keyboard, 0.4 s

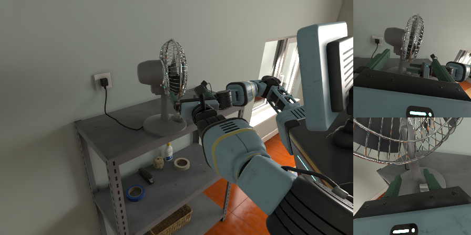R 13 391 879, -98 21 4, 4 -1 100, 59. L 45 251 677, -27 -14 95, 96 0 27, 110. Camera 995, 0 45 89, 100 -1 0

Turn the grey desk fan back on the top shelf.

R> a6 f1 w1
